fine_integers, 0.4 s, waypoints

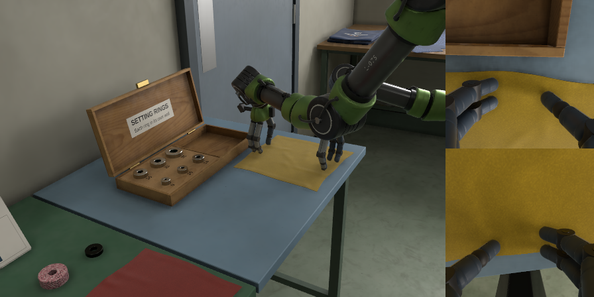R 361 -66 23, 0 0 -100, -6 -100 0, 44, tips 0 -31 145, 12 30 147, -12 31 147. L 587 -80 22, 0 0 -100, -6 -100 0, 48, tips 0 33 146, 12 -33 147, -12 -32 147. Base. Camera -41 1047 625, 52 -74 -43, -83 -55 -6
36071,-6607,2259,-31397,979,74,4447,0,-3112,14531,1152,3025,14673,-1152,3063,14660,58686,-8020,2207,31391,-1010,0,4832,0,3292,14554,1151,-3255,14671,-1152,-3246,14654,0,0,0

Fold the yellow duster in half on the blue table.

36071,-6607,1459,-31393,986,61,4418,0,-3042,14524,1151,2983,14670,-1151,2972,14657,58686,-8020,1407,31460,-966,-30,4570,0,3143,14550,1151,-3022,14672,-1151,-3013,14655,16,13,-7
